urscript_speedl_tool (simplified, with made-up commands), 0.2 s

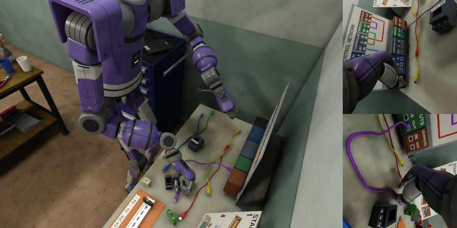R 63 843 404, -19 82 -54, 94 0 -34, 10, tips 15 29 124, 15 64 125, 6 44 74, -10 40 66. L 313 739 750, 56 82 10, -17 0 98, 7, tips 15 -31 124, 15 -62 125, 6 -43 74, -10 -40 66. Base. Camera 1526, 2 70 71, 100 -2 0

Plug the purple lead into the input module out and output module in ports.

right: speedl(in_tool([0.000, 0.000, 0.000, 0.00, 0.00, 0.00]), a=5)
right: rq_move(229)
right: set_thumb([0.000, 0.000, 0.000])
right: set_index([0.000, 0.000, 0.000])
right: set_middle([0.000, 0.000, 0.000])
right: set_ring([0.000, 0.000, 0.000])
left: speedl(in_tool([0.000, 0.000, 0.000, 0.00, 0.00, 0.00]), a=5)
left: rq_move(236)
left: set_thumb([0.000, 0.000, 0.000])
left: set_index([0.000, 0.000, 0.000])
left: set_middle([0.000, 0.000, 0.000])
left: set_ring([0.000, 0.000, 0.000])
set_base([0.000, 0.000, 0.00])
